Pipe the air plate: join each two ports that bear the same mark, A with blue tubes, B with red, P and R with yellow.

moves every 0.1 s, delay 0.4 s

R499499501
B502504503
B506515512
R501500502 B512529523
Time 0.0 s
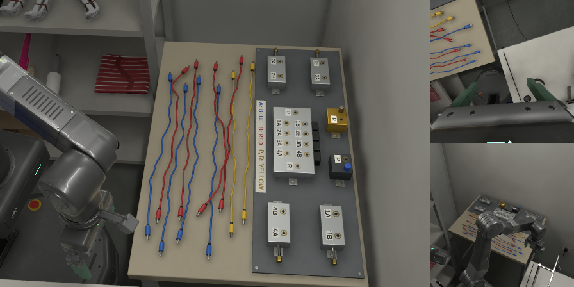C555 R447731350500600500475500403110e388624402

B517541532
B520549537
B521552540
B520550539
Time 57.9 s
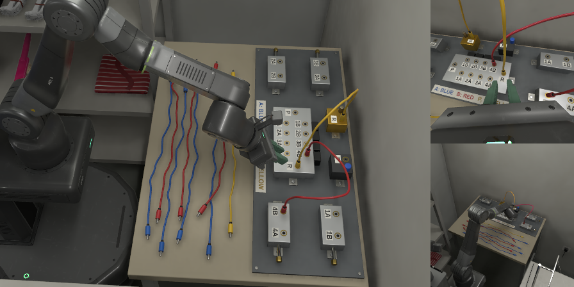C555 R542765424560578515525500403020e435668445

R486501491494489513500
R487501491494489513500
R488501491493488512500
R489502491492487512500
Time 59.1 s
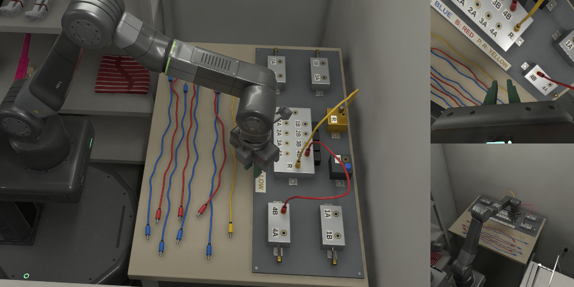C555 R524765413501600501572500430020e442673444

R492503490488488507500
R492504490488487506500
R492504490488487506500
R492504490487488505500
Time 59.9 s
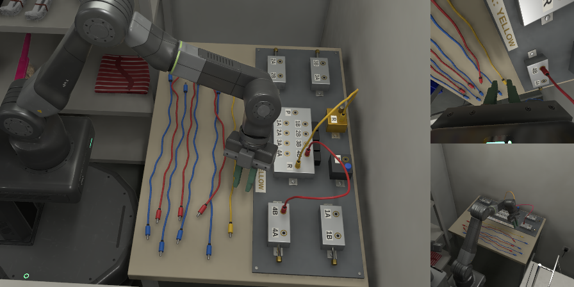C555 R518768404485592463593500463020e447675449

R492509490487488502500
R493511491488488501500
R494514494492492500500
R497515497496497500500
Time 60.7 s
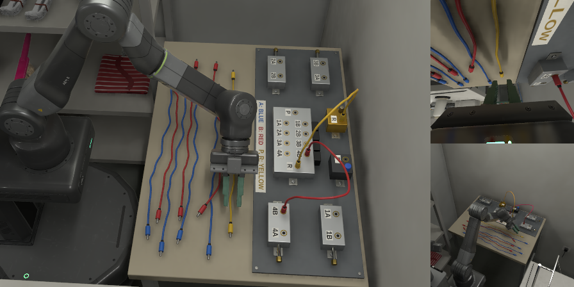C555 R512777396497571430600500496020e446675452

hold
R498504489
R497509478
R497513478
R497514485500499500500
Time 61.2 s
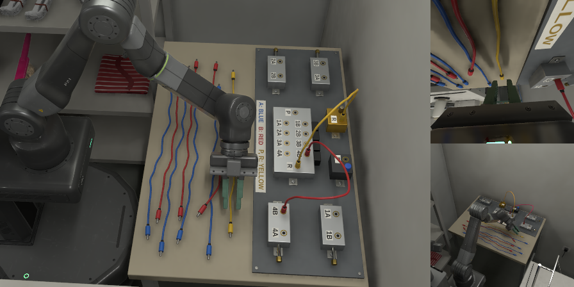C555 R512778396497571429600500496020e448676452

R498512491
R499509496
hold
R499500500
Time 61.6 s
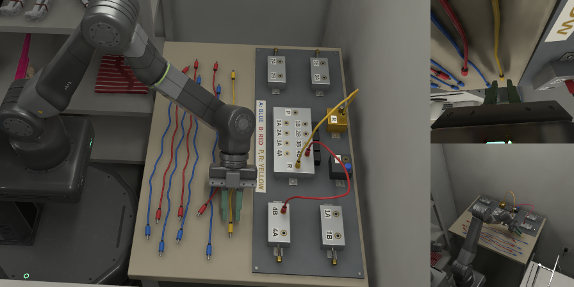C555 R511782389497571430600500496020e450678447

R499500500500500500480
hold
hold
hold
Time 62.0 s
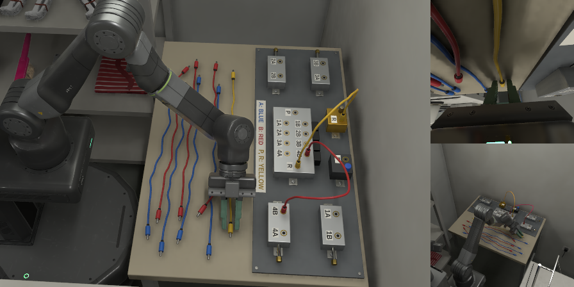C555 R511786386497571429600500497020e452680446

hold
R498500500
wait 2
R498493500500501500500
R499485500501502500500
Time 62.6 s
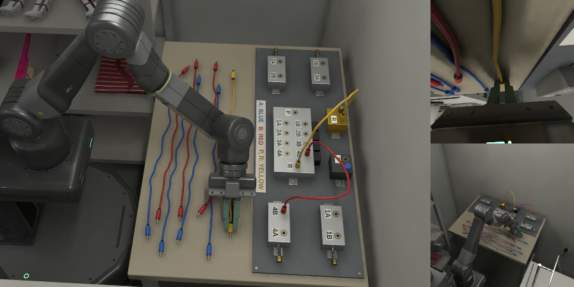C555 R511786386498571429600500497010e452680446

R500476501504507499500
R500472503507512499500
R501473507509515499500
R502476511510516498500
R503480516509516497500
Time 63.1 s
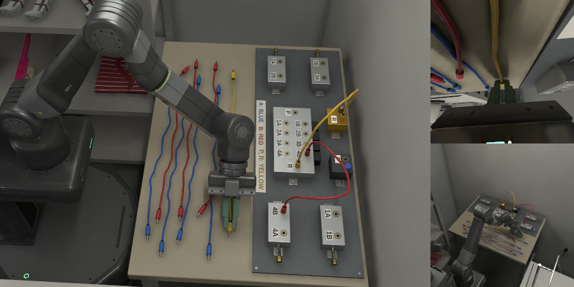C555 R511783386497571430600500495010e450678446

R504483519509515497500
R505488522509515497500
R505492524508516496500
R505495525508516495500
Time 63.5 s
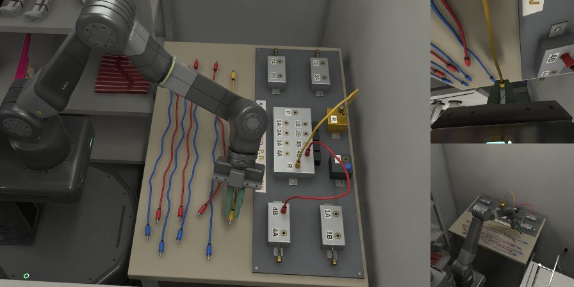C555 R512772389485580442597500474010e447676447

R505496525508515495500
R505496525508515495500
R506497525508515494500
R506497525507515493500
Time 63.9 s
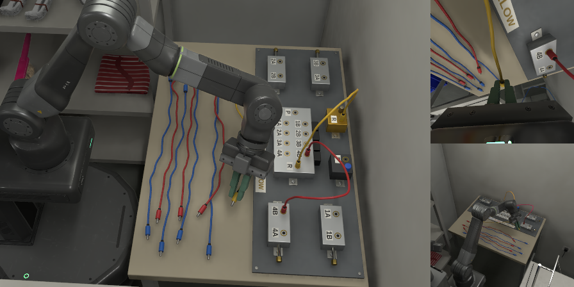C555 R514766398477588458588500452010e448676448

R505497525507516493500
R505496525506516492500
R505496524506515492500
R505496525506515492500
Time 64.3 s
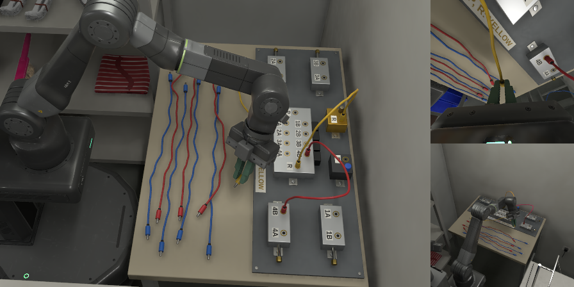C555 R517765409477594474574500433010e448677449

R505497525505515492500
R505497525504515491500
R506497525504516491500
R505497525504516491500
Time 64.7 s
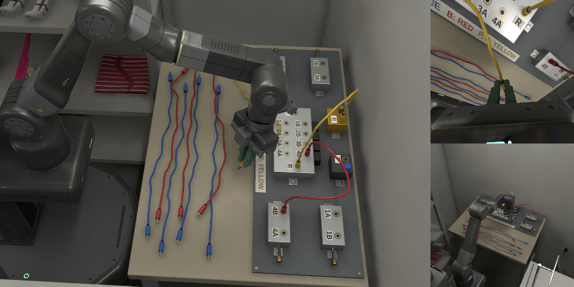C555 R519764420483598488556500417010e446674451

R505496525503515490500
R505496525502515490500
R506496525502515491500
R506497525501515491500
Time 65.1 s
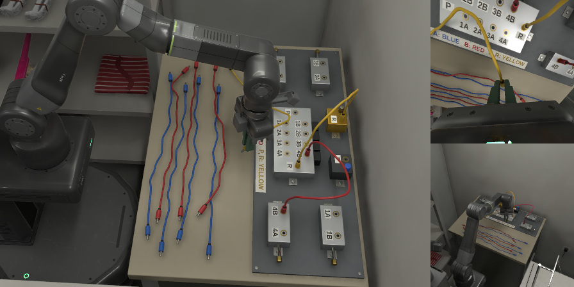C555 R522763432494600498534500406010e442671454

R505497525500515490500
R505497525500515490500
R505496525500515490500
R505497525499515490500
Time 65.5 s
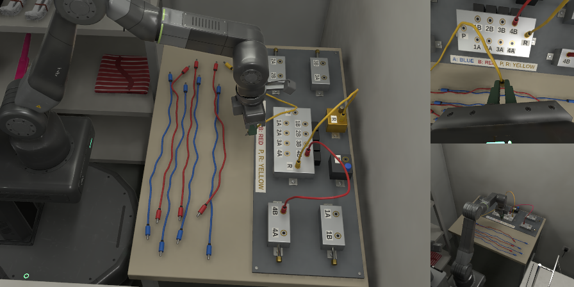C555 R525762443508600501511500401010e436668457

R507496525498515490500
R510496525498515490500
R513497523497515491500
R521497516496515491500
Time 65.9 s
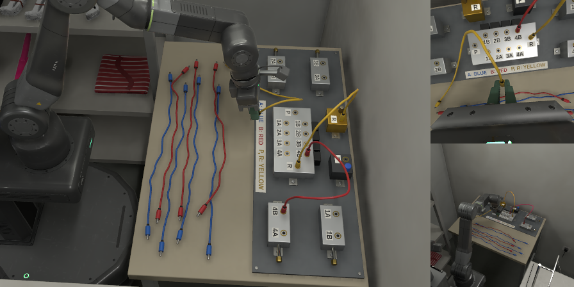C555 R528761454523597497488500401010e430665462

R530498505496515490500
R537499488496513490500
R541500474495510491500
R541501466495507492500
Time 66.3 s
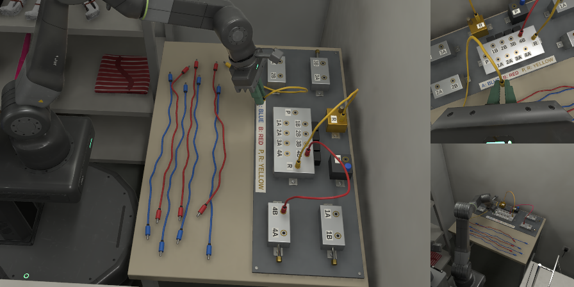C555 R532759465535593487465499406010e429665469

R540501464495506492500
R540500464495505492500
R540500464495504493500
R540501463495505493500
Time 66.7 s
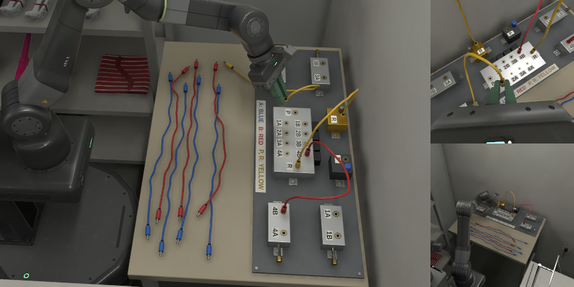C555 R548759461543586473447499415010e440671471

R539503464495505493500
R534510469496504494500
R526518475496503495500
R516519484
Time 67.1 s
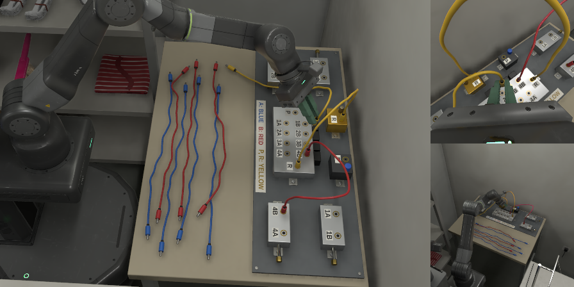C555 R567760446549579463441499419010e452680468

R508514492
R502506497500500499500
hold
R499500500
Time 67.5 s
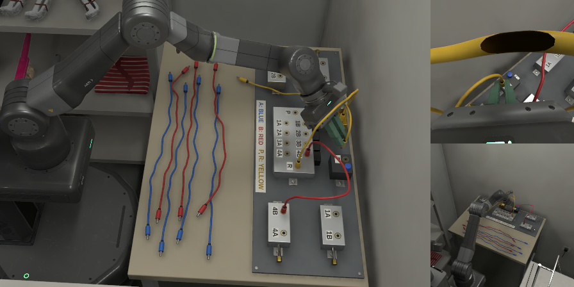C555 R582765433553572455435500424010e465693464

hold
hold
hold
R499502500
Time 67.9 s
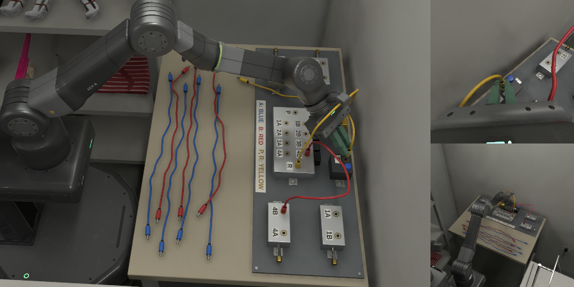C555 R584769430554571454435500424009e467696463

R499505501
R499506501
R499505500
R499505500
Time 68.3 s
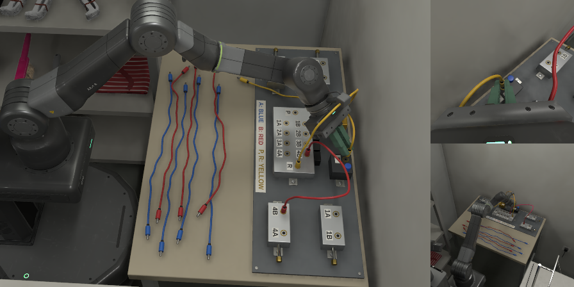C555 R585769430554571454435500424009e467696463

R499507500500500500500
hold
hold
hold
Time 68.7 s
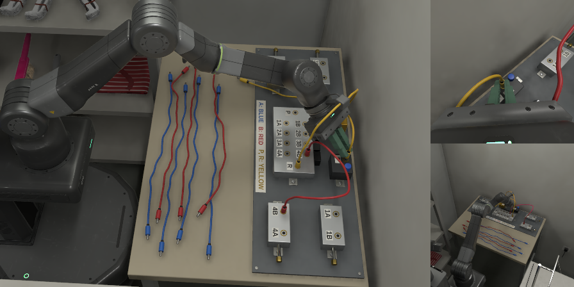C555 R584771431554571454435500424009e468697463

R499509500502500501500
R498515500502500502500
R498518501502500503500
R498521501503500504500
